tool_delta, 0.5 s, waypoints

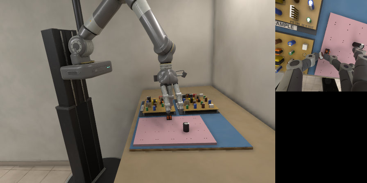R 131 285 770, 1 100 -7, 7 -7 -99, 12, tips 0 -19 176, 30 105 171, 0 17 178, -30 106 171. Base. Camera 381, -3 26 97, 100 10 0

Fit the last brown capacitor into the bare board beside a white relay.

R478432499500494579488t500503499i500500500m500495498r500500500 B500500500
